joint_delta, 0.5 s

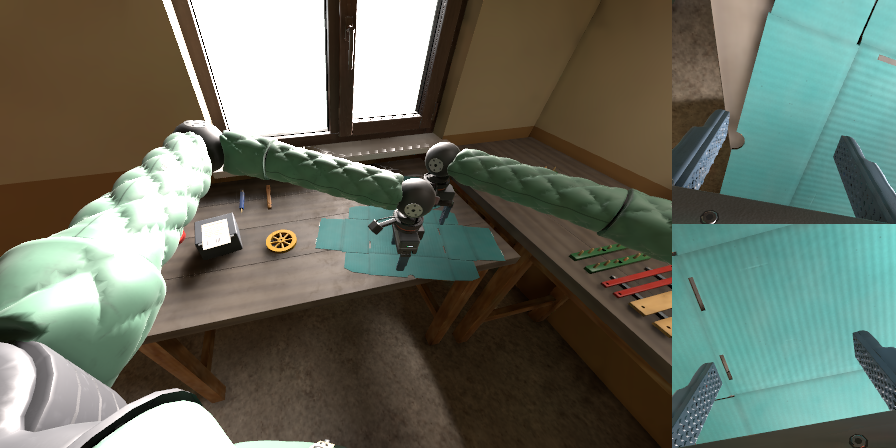R joints 81 33 -87 98 81 -89 53, 794 -69 81, 0 0 -100, -20 98 0, 100. L joints 87 30 -99 117 77 -83 15, 638 -6 67, 7 2 -100, 95 29 8, 80. Torso joints 592. Base. Head 17 42. Camera 145 24 607, 70 22 -68, 29 -96 0

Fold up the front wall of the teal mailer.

R499494500493496503494500 L500500500501500500501500 B500500500 E500500
